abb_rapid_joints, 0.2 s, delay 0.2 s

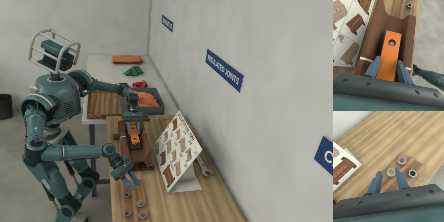R joints 81 60 -91 96 -137 56 65, 617 -359 115, 71 -15 -69, -22 -98 -1, 36. L joints 68 40 -65 109 -102 69 -1, 479 51 142, 23 -53 -82, -91 -42 1, 45. Torso joints 395. Base. Camera 890 -1324 1018, -15 88 -45, 97 21 9
T_ROB_R: MoveAbsJ [81.2,60.0,-91.0,96.2,-136.8,55.5,65.5], vmax, fine, tool0;
T_ROB_R: g_MoveTo 35.6;
T_ROB_L: MoveAbsJ [67.5,39.9,-65.4,108.9,-101.9,69.2,-1.3], vmax, fine, tool0;
T_ROB_L: g_MoveTo 44.8;
Set_torso [395.0];
Set_base [0.0,0.0,0.0];

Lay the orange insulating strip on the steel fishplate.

T_ROB_L: MoveAbsJ [65.7,40.0,-66.2,108.7,-103.5,67.5,-2.0], vmax, fine, tool0;
T_ROB_L: g_MoveTo 32.7;
Set_base [0.1,0.1,0.0];
